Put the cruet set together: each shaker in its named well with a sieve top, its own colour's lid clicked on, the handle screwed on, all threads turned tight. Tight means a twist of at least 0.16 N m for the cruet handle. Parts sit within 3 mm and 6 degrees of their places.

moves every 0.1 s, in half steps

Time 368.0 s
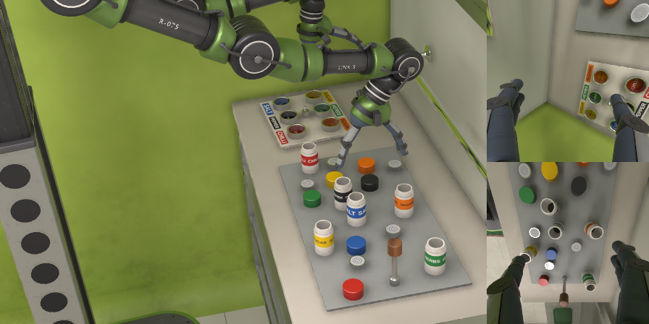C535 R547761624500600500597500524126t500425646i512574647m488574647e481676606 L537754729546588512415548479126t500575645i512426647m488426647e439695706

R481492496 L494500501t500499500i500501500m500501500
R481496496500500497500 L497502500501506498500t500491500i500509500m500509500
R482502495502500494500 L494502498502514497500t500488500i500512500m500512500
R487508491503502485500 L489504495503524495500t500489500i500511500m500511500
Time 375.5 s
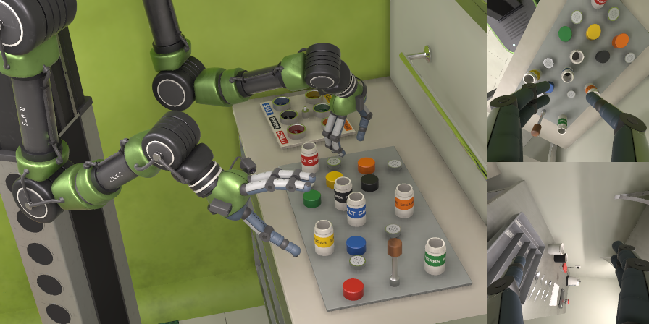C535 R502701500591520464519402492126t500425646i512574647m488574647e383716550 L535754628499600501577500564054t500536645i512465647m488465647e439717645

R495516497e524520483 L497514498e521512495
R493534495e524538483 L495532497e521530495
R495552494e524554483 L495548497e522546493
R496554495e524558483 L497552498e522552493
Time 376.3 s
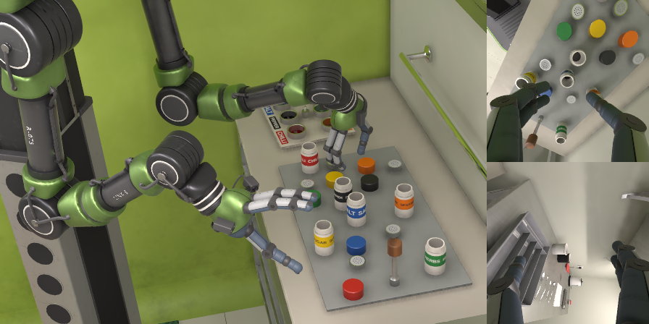C535 R502710500591520464519402492126t500425646i512574647m488574647e384726550 L535764628499600501577500564054t500536645i512465647m488465647e439727645

hold
L499508494498502499500
L501516491500504497500
L506540487500506497500
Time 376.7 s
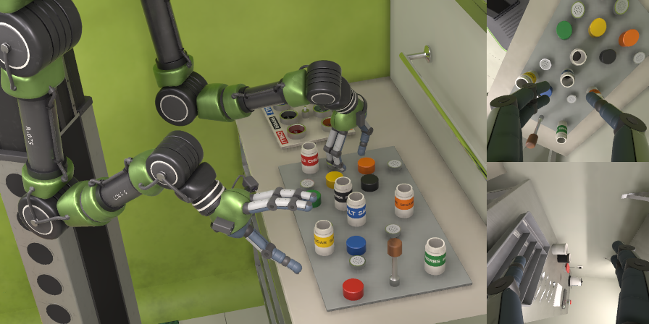C535 R502710500591520464519402492126t500425646i512574647m488574647e384726550 L535764628500600500577500563054t500536645i512465647m488465647e439727645

L508564486500508497500
L508576486500508500500
L505576489
L504560491500504500500
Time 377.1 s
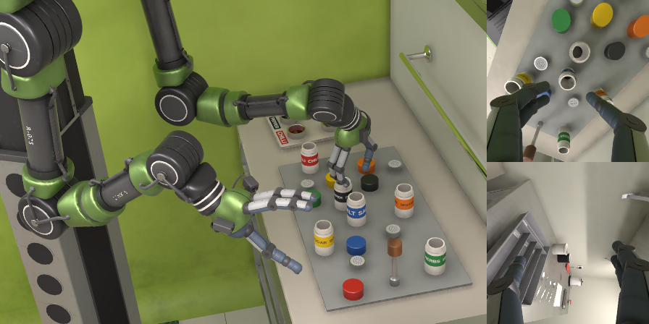C535 R502710500591520464519402492126t500425646i512574647m488574647e384726550 L537775626500600500580500560054t500536645i512465647m488465647e439727645

L499544494
L498526496
hold
hold
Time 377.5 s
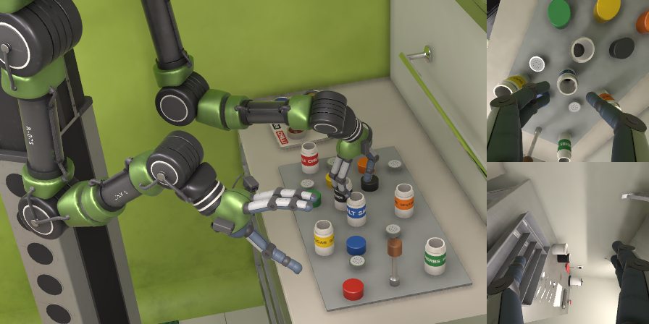C535 R502710500591520464519402492126t500425646i512574647m488574647e384726550 L537781625500600500581500559054t500536645i512465647m488465647e439727645

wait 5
L497500498
L496500495
L496498492
hold
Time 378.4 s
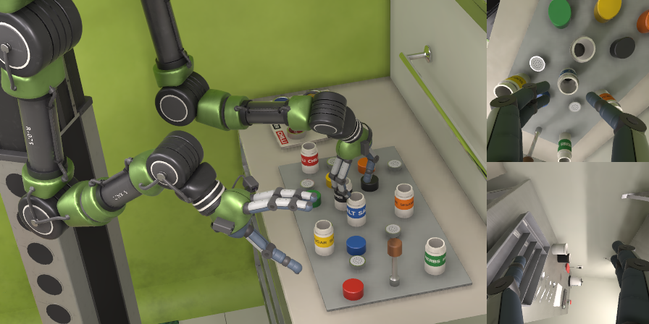C535 R502710500591520464519402492126t500425646i512574647m488574647e384726550 L537781625500600500581500559054t500536645i512465647m488465647e439727645

hold
hold
hold
L497524500
L499546502
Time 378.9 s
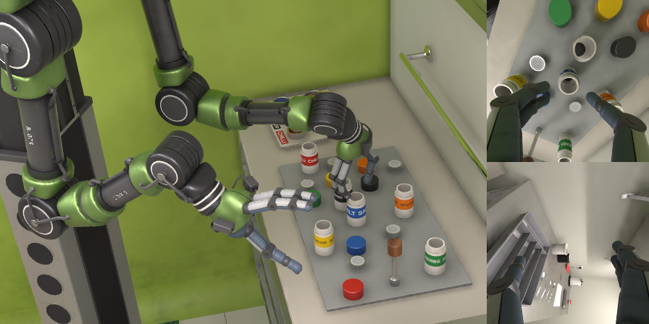C535 R502710500591520464519402492126t500425646i512574647m488574647e384726550 L537783625500600500581500559054t500536645i512465647m488465647e439727645

L498564503
L497566500t500496500i500504500m500504500
L496556499t500489500i500511500m500511500
L497544498498502499500t500488497i500510498m500510498
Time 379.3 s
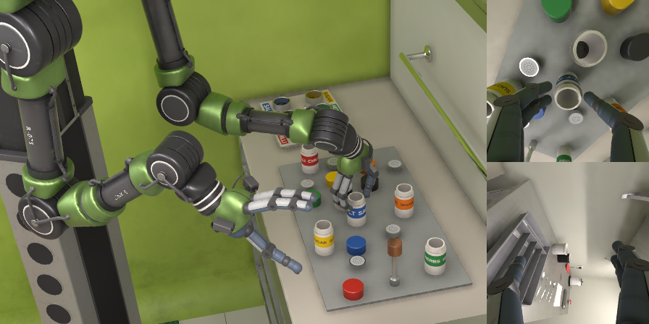C535 R502710500591520464519402492126t500425646i512574647m488574647e384726550 L537792625500600500581500559047t500533645i512468647m488468647e440727645

L497526498t500498500i500502500m500502500
Lt500495499i500504499m500504499
Lt500477492i500519495m500518495
Lt500461480i500532488m500532488
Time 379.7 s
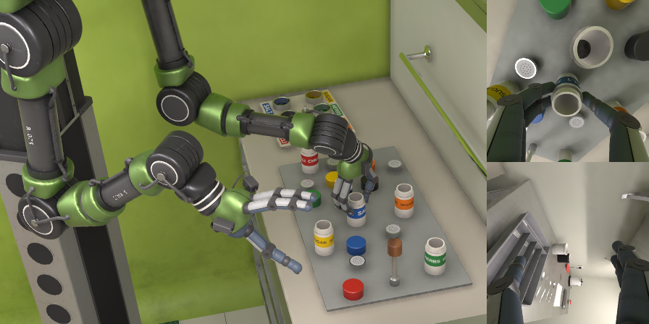C535 R502710500591520464519402492126t500425646i512574647m488574647e384726550 L537795625500600500581500559035t500526644i512474646m488474646e440727645

Lt500456473i500537483m500536483
Lt500458475m500536483
Lt500459476i500538483m500538483
hold
L498484499
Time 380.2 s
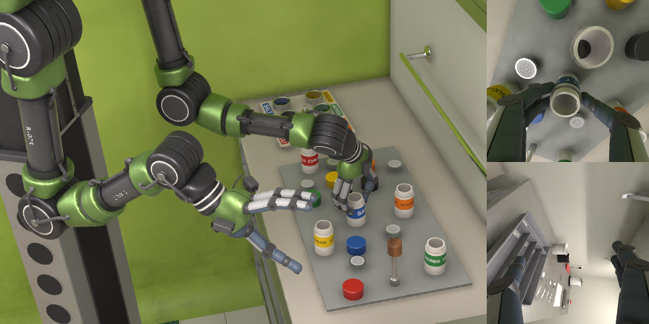C535 R502710500591520464519402492126t500425646i512574647m488574647e384726550 L537795625500600499581500559033t500524643i512474646m488474646e440727645

L498458499
L496422502500498500500
L494392508
L489380529500494500500
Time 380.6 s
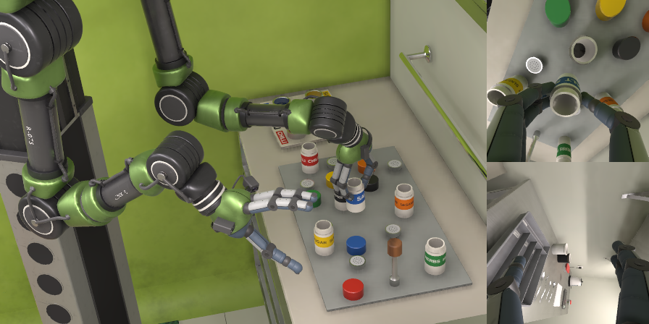C535 R502710500591520464519402492126t500425646i512574647m488574647e384726550 L537782626500600499580500559033t500524643i512474646m488474646e439727645

L481392562502488501500
L471420597502480501500
L465452622502474501500
L465478634500472500500
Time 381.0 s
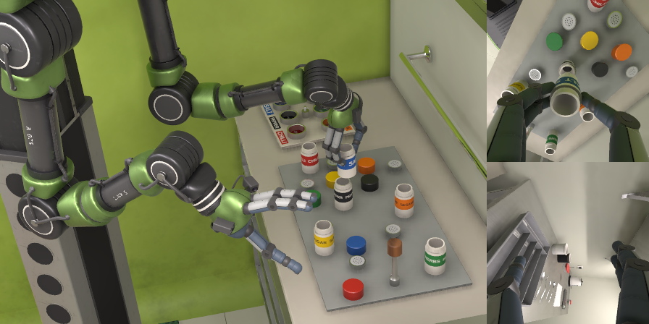C535 R502710500591520464519402492126t500425646i512574647m488574647e384726550 L533769642500600499573500568033t500524643i512474646m488474646e434727647

L464498638500472500500
L464508638500472500500
L464512638502472501500
L461514639502472501500
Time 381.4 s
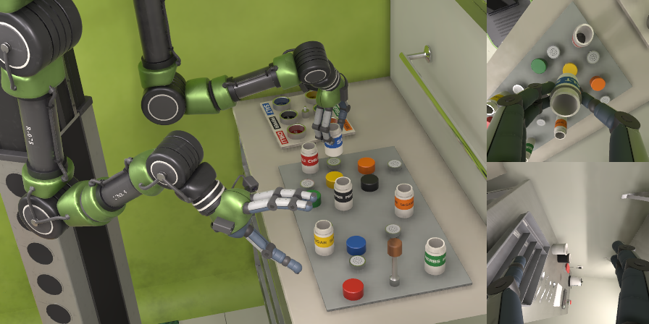C535 R502710500591520464519402492126t500425646i512574647m488574647e384726550 L528770666500600499561501579033t500524643i512474646m488474646e428727648

L463514640502472501500
L463514640502472501500t500460477i500538482
L463514640503472500500
L463514640503472500500
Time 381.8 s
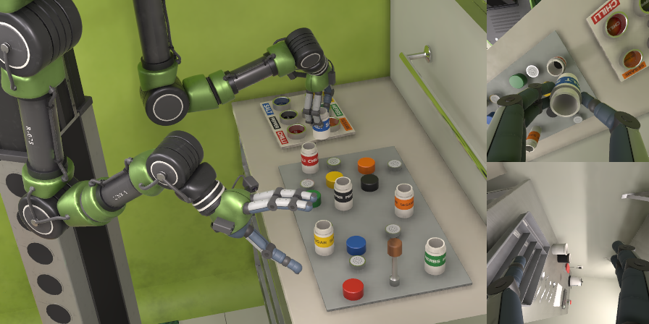C535 R502710500591520464519402492126t500425646i512574647m488574647e384726550 L522772689500600498548502588033t500524643i512474646m488474646e428727647

L464514641501472498500
L464514641500472500500
L464516641500472500500
L464514641502472501500
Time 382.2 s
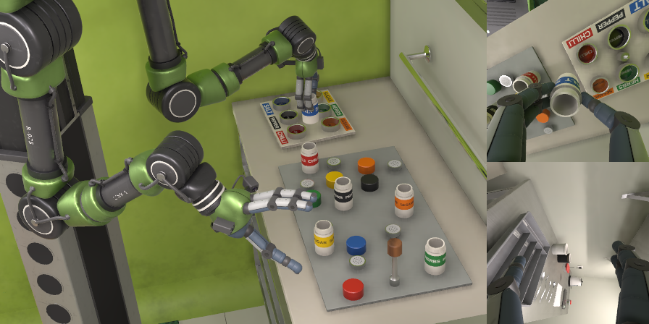C535 R502710500591520464519402492126t500425646i512574647m488574647e384726550 L516775713500600498533502594033t500524643i512474646m488474646e433727649

L464514641502472501500
L463514640502472501500
L464514641503472500500
L463512640503472500500
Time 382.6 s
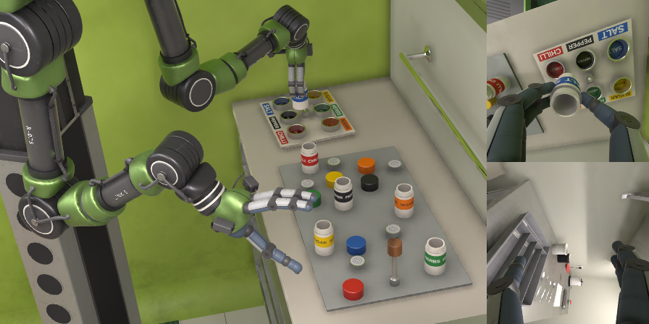C535 R502710500591520464519402492126t500425646i512574647m488574647e384726550 L511777737500600498517502599033t500524643i512474646m488474646e441726657

L464512641502472501500
L466512632500474500500
L469514620500476500500
L474518592501482498500
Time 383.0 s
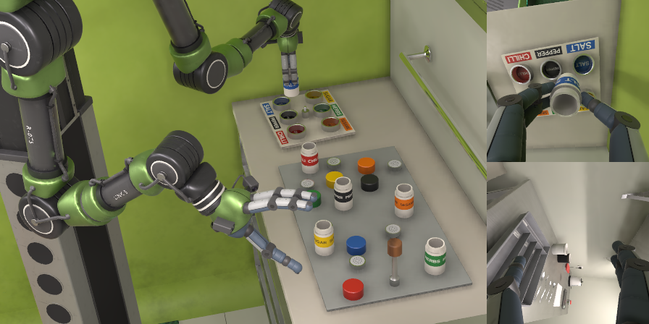C535 R502710500591520464519402492126t500425646i512574647m488574647e384726550 L506780759500600497502503600033t500524643i512474646m488474646e449723671

L481524562503488500500
L487522532503494500500
L494514513502496501500
hold
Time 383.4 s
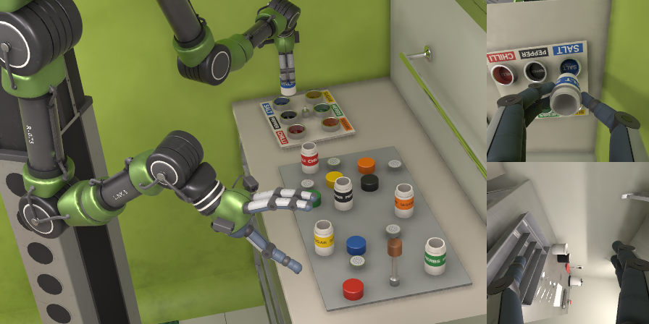C535 R502710500591520464519402492126t500425646i512574647m488574647e384726550 L504783765500600498498502600033t500524643i512474646m488474646e451721676

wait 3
Lt500460478i500539482m500538482
hold
hold
L480506498
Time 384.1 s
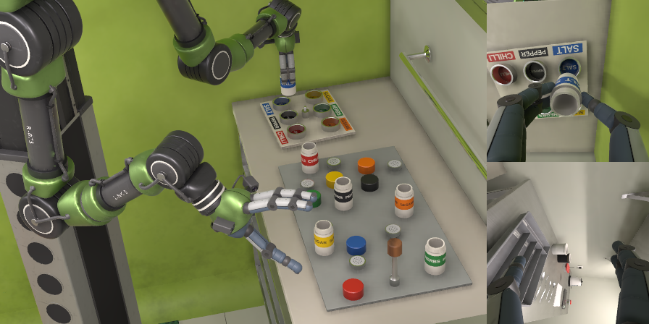C535 R502710500591520464519402492126t500425646i512574647m488574647e384726550 L504783765500600498498502600033t500524643i512474646m488474646e451721676

L466516500501500498500
L460522501
L467524501
L478526499
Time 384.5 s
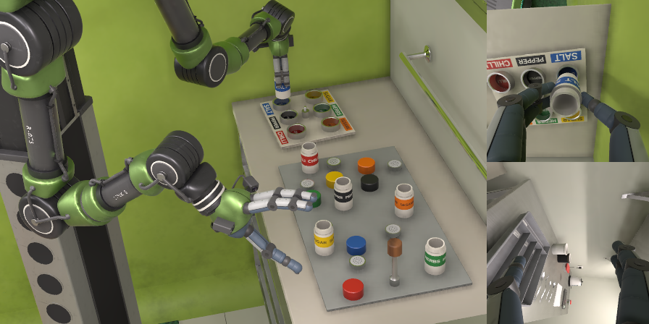C535 R502710500591520464519402492126t500425646i512574647m488574647e384726550 L499786766500600498498502600033t500524643i512474646m488474646e449722675

L488526499
L494526498
L497524498
L497526498
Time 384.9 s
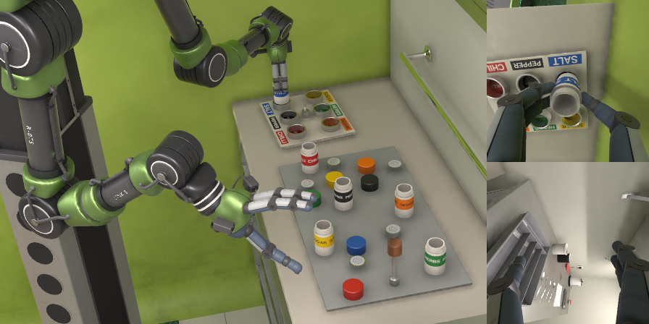C535 R502710500591520464519402492126t500425646i512574647m488574647e384726550 L498791766500600498498502600033t500524643i512474646m488474646e449721675

L497524498
L496518499
hold
hold
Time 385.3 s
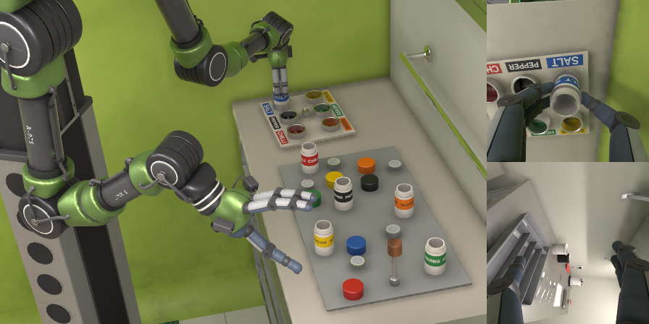C535 R502710500591520464519402492126t500425646i512574647m488574647e384726550 L498794766500600498498502600033t500524643i512474646m488474646e449721676

hold
L497498498
hold
L497500498t500478492i500521493m500521493
L497500498500502500500t500499500i500501500m500501500
Lt500501500i500499500m500499500
Lt500502500i500497500m500497500
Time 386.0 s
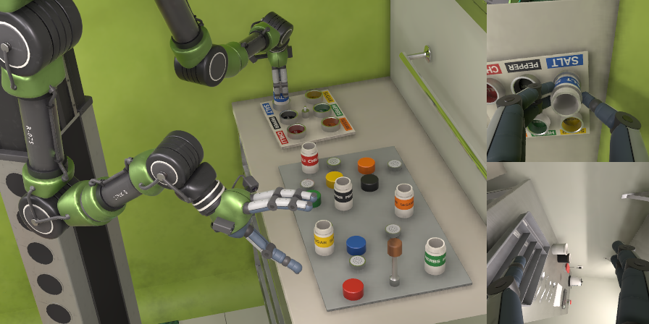C535 R502710500591520464519402492126t500425646i512574647m488574647e384726550 L498794766500600498498502600037t500527644i512472646m488473646e449721676

Lt500502500i500497500m500497500
Lt500506500i500493500m500493500
Lt500509501
L497500498503500500500t500507501
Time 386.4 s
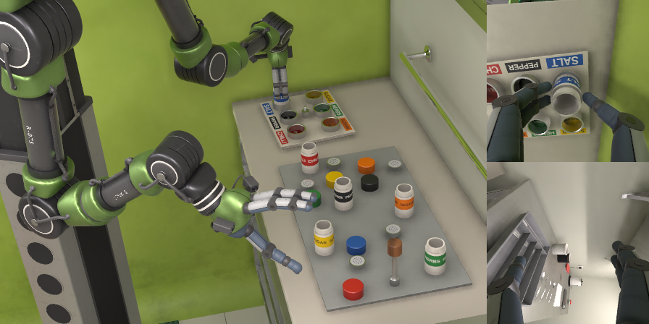C535 R502710500591520464519402492126t500425646i512574647m488574647e384726550 L498794766500600498499502600048t500532644i512467646m488467646e449721676

L497486498t500504501
L497460498503498500500
L497426493
L500396483
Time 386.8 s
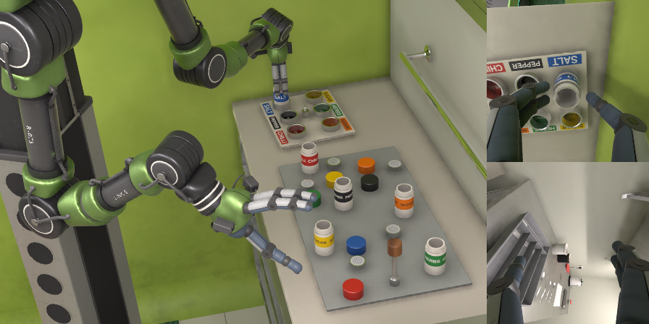C535 R502710500591520464519402492126t500425646i512574647m488574647e384726550 L498789765500600500498500600054t500536645i512465646m488465646e448722674

L503398453500504500500
L511420415500508500500
L517456382500510500500
L521482366500512500500
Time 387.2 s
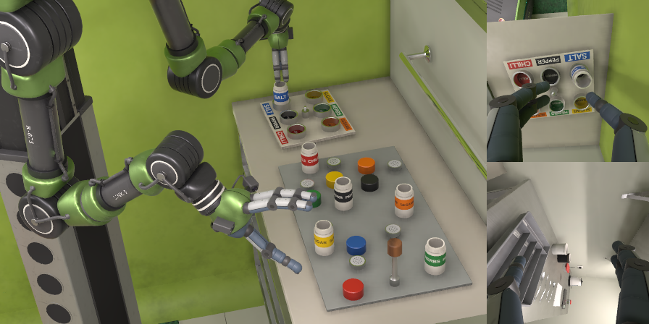C535 R502710500591520464519402492126t500425646i512574647m488574647e384726550 L500774754501600501501499600054t500536645i512465646m488465646e444725666

L523498360500512500500
L523504360500512500500
L521508358497512500500
L521508358497512500500
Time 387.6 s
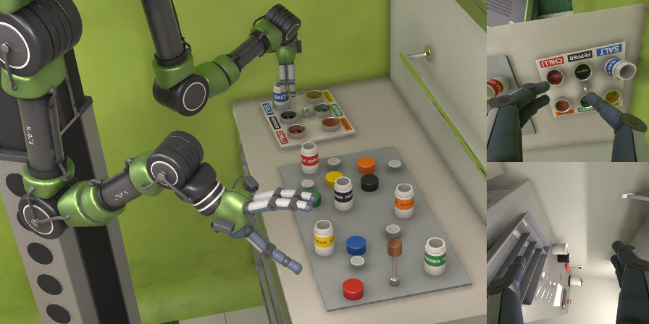C535 R502711500591520464519402492126t500425646i512574647m488574647e384726550 L505774731500600501508499600054t500536645i512465646m488465646e436727653

L521508358497512500500
L523506360498512499500
L523506360498510499500
L523506360498510499500
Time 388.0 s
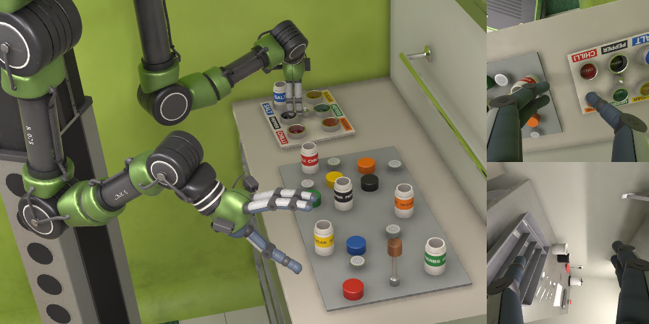C535 R502710500591520464519402492126t500425646i512574647m488574647e384726550 L509775707500600501515499599054t500536645i512465646m488465646e428727646

L521508368498510499500
L518510381498510499500
L515516405498508499500
L509522435498506499500
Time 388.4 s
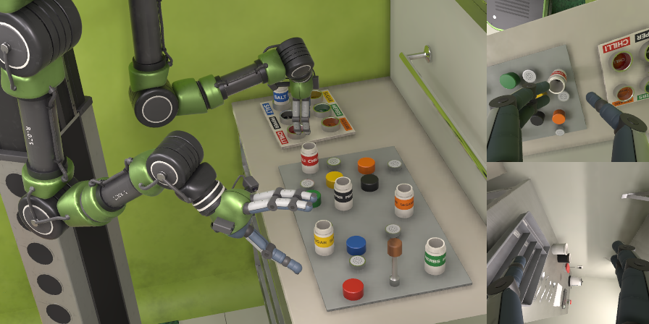C535 R502711500591520464519402492126t500425646i512574647m488574647e384726550 L512776687500600501520499598054t500536645i512465646m488465646e422727646

L505524465
hold
L499508494
L497502498500500500500
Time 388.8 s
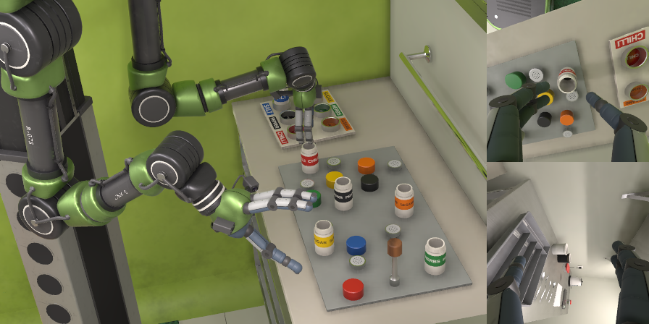C535 R502710500591520464519402492126t500425646i512574647m488574647e384726550 L514779683501600500522500598054t500536645i512465646m488465646e421727646

hold
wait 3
L496524499
L496550499
L496570499
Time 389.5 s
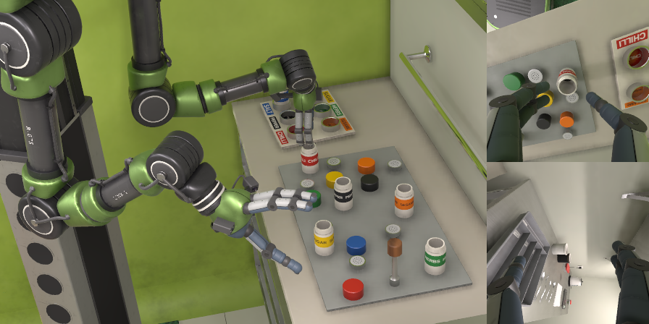C535 R502710500591520464519402492126t500425646i512574647m488574647e384726550 L513782683500600500522500598054t500536645i512465646m488465646e421727646

L496574499t500496500i500504500m500504500
L496562499t500489500i500511500m500511500
L497548498t500488498i500509499m500509499
L497528498t500499500i500502500m500502500
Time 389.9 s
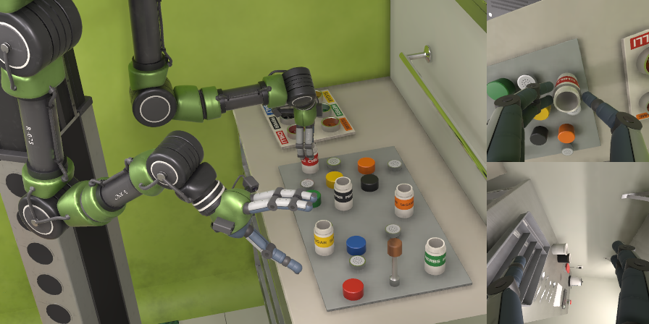C535 R502710500591520464519402492126t500425646i512574647m488574647e384726550 L513793683500600500522500598039t500528645i512472646m488472646e422727646

Lt500498500i500502500m500502500
Lt500479494i500516496m500517496
Lt500461482i500530489m500531489
Lt500456474i500536484m500537484
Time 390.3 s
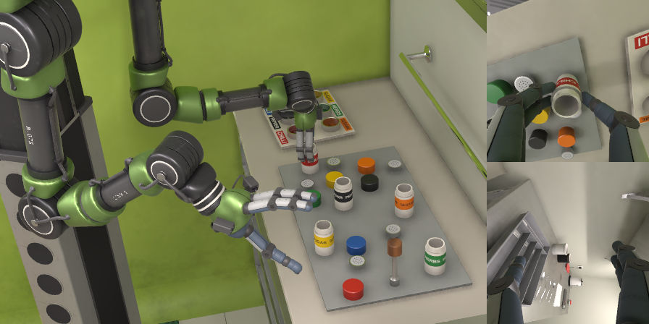C535 R502710500591520464519402492126t500425646i512574647m488574647e384726550 L513795683500600500522500598034t500525644i512474646m488473646e422727646

Lt500459475i500535484
Lt500460476i500536484m500538483
L497498500t500461477
L498484510500498500500t500460477m500539483
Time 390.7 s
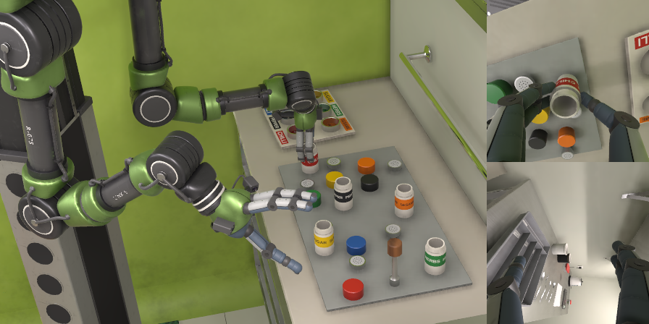C535 R502710500591520464519402492126t500425646i512574647m488574647e384726550 L513795683500600500522500598033t500524643i512474646m488473646e422727646

L496468527500496500500
L496458558498490499500
L492456587497484500500
L492460609497480500500
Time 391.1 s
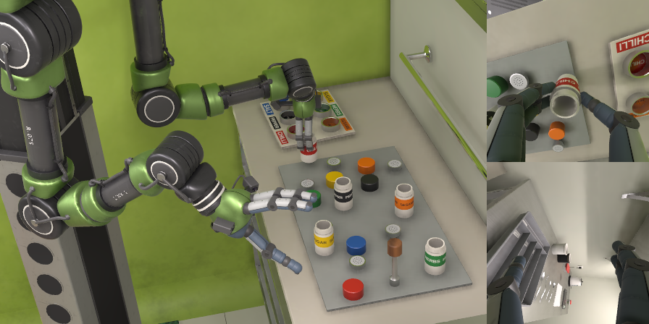C535 R502710500591520464519402492126t500425646i512574647m488574647e384726550 L513789691500600499517501599033t500524643i512474646m488473646e424727646

L492462619499480502500
L491464621500480500500
L490466618500480500500
L490472605500482500500t500461478
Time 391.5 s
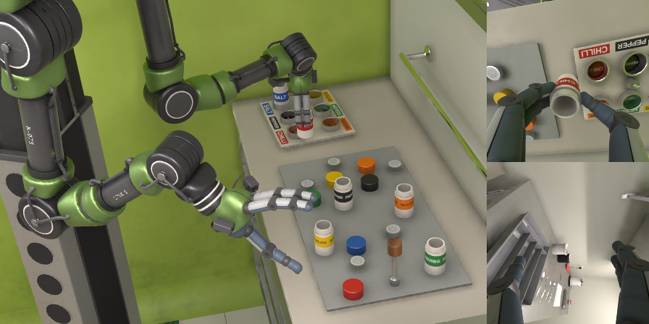C535 R502710500591520464519402492126t500425646i512574647m488574647e384726550 L512783711500600498505502600033t500524643i512474646m488473646e433727649

L491480589502484501500
L492496563
L494508540503492500500
hold
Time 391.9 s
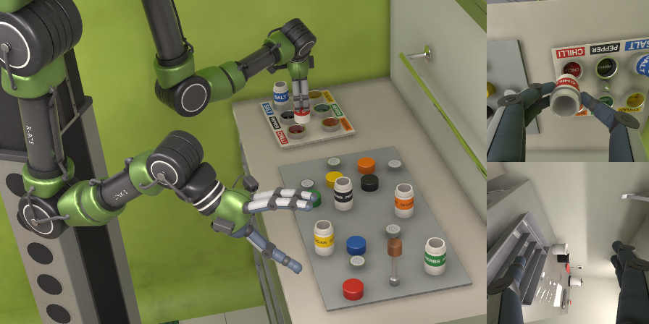C535 R502710500591520464519402492126t500425646i512574647m488574647e384726550 L511782724500600498498502600033t500524643i512474646m488473646e439727654

L497506505
hold
hold
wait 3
L483510500
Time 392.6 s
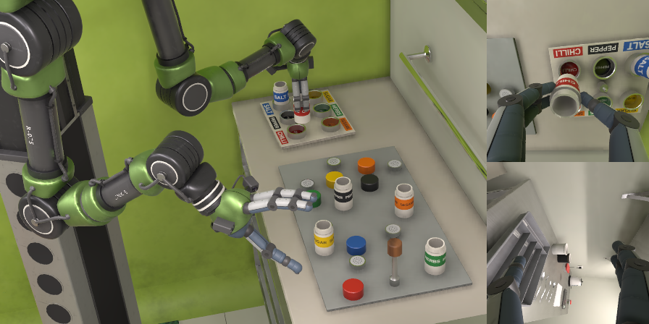C535 R502710500591520464519402492126t500425646i512574647m488574647e384726550 L511782725500600499497501600033t500524643i512474646m488473646e439727654

L472518502
L467526501
L474526502
L486526500
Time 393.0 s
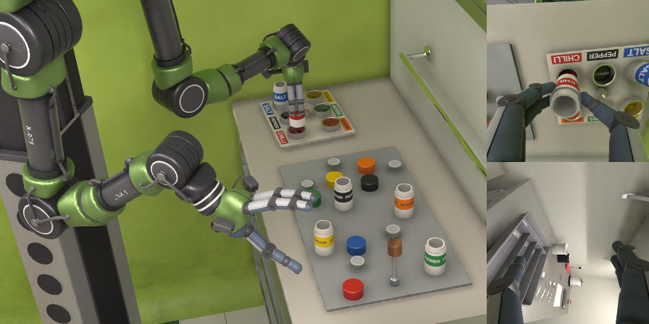C535 R502710500591520464519402492126t500425646i512574647m488574647e384726550 L507786725501600499497501600033t500524643i512474646m488473646e437727653

L491528499
L496528499
L496526499
L496526499
